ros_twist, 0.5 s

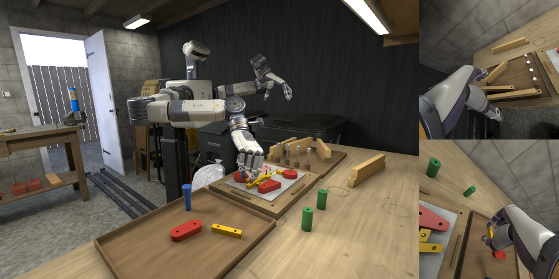R 538 -543 119, -11 -21 -97, 80 -60 4, 13, tips 15 27 124, 16 66 124, 6 44 74, -10 40 66, -21 39 59. L 528 46 314, 0 0 -100, -100 0 0, 96, tips 15 12 123, 21 -106 124, 4 -106 125, -13 -107 122, -28 -104 102. Base. Camera 695 -1107 384, -43 87 -24, 90 44 -4

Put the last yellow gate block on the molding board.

right_twist: {linear: {x: -0.089, y: -0.212, z: 0.021}, angular: {x: -0.21, y: 0.07, z: 0.39}}
right_gripper: {position: 0.017}
right_thumb: {thumb_x: 0.000, thumb_y: 0.000, thumb_z: 0.000}
right_index: {index_x: 0.000, index_y: 0.000, index_z: 0.000}
right_middle: {middle_x: 0.000, middle_y: 0.000, middle_z: 0.000}
right_ring: {ring_x: 0.000, ring_y: 0.000, ring_z: 0.000}
right_little: {little_x: 0.000, little_y: 0.000, little_z: 0.000}
left_twist: {linear: {x: 0.000, y: 0.000, z: 0.000}, angular: {x: 0.00, y: 0.00, z: 0.00}}
left_gripper: {position: 0.096}
left_thumb: {thumb_x: 0.000, thumb_y: 0.000, thumb_z: 0.000}
left_index: {index_x: 0.000, index_y: 0.000, index_z: 0.000}
left_middle: {middle_x: 0.000, middle_y: 0.000, middle_z: 0.000}
left_ring: {ring_x: 0.000, ring_y: 0.000, ring_z: 0.000}
left_little: {little_x: 0.000, little_y: 0.000, little_z: 0.000}
cmd_vel: {linear: {x: 0.000, y: 0.000}, angular: {z: 0.000}}
